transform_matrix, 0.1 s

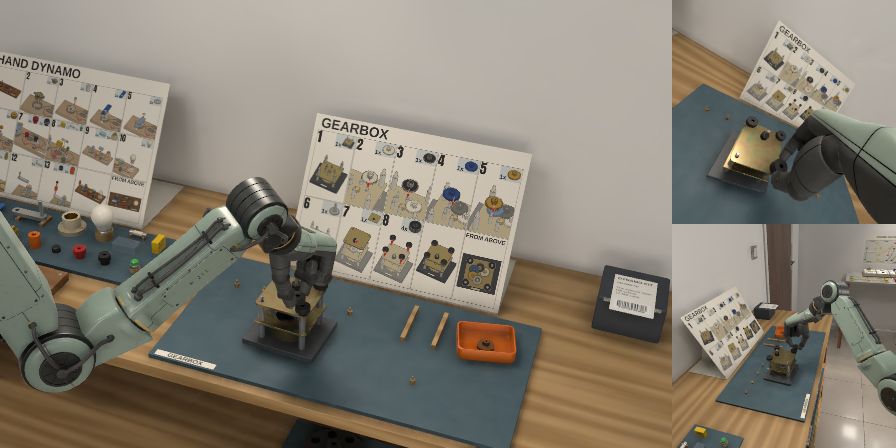R 469 -369 1003, 1 -1 -100, 93 -37 1, 8, tips 20 39 148, 21 78 149, 8 53 76, -14 51 68. Camera -777 -712 1944, 83 19 -53, 25 -97 4
matrix: 0.366 0.931 0.012 0.469 0.931 -0.366 -0.008 -0.369 -0.003 0.014 -1.000 1.003; gripper: 0.008; thumb: 0.020 0.039 0.148; index: 0.021 0.078 0.149; middle: 0.008 0.053 0.076; ring: -0.014 0.051 0.068

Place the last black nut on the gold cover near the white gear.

matrix: 0.286 0.958 0.015 0.480 0.958 -0.286 -0.004 -0.330 0.001 0.016 -1.000 1.000; gripper: 0.000; thumb: 0.021 0.050 0.145; index: 0.022 0.066 0.146; ring: -0.014 0.051 0.067
